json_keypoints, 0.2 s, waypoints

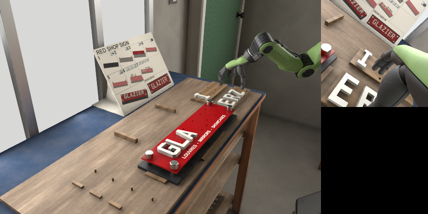R 540 -393 108, 0 0 -100, 62 -79 0, 81, tips 15 -1 125, 24 95 126, 6 94 125, -10 41 66. Base. Camera 1253 567 579, -33 -83 -45, -93 36 1
{"arm": {"points": [539.9, -392.8, 228.4, 509.2, -353.4, 108.1, 571.5, -432.7, 108.6], "thumb": [14.9, -1.3, 124.5], "index": [24.1, 94.6, 125.6], "middle": [6.0, 94.4, 125.3], "ring": [-10.3, 40.6, 65.7]}, "base": [0.0, 0.0, 0.000]}

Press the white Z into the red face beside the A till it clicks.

{"arm": {"points": [540.1, -393.4, 228.3, 509.2, -353.8, 108.2, 571.7, -433.2, 108.4], "thumb": [14.9, -1.6, 124.4], "index": [24.1, 94.4, 125.6], "middle": [6.0, 93.9, 125.3], "ring": [-10.3, 40.6, 65.8]}, "base": [-21.5, 0.7, -0.069]}
